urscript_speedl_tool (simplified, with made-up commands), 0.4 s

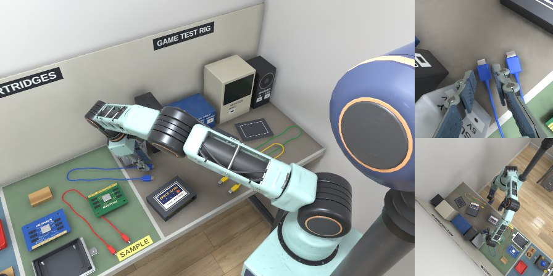R -202 924 732, 34 93 12, 4 12 -99, 30. Base. Camera 965, 2 73 68, 100 -3 0

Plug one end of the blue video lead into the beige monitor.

speedl(in_tool([-0.004, 0.000, 0.025, 0.00, 0.00, 0.00]), a=5)
rq_move(200)
set_base([0.000, 0.000, 0.000])
